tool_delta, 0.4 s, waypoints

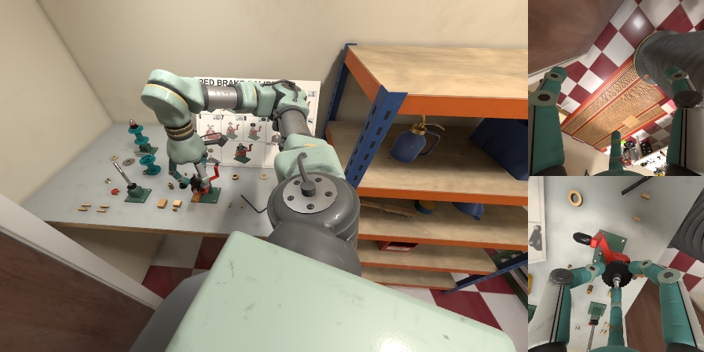R -188 405 380, 0 100 0, -28 0 -96, 40, tips 0 -27 146, 25 15 146, -24 14 146. L -411 264 -302, 0 100 0, 37 0 93, 142, tips 0 82 147, 71 -41 147, -71 -41 147. Base. Head -68 46. Camera 506, 0 72 69, 100 0 0

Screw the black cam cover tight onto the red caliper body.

R501501499500500626485t500511496i487493495m512491495 L500500500 B500500500 E500500
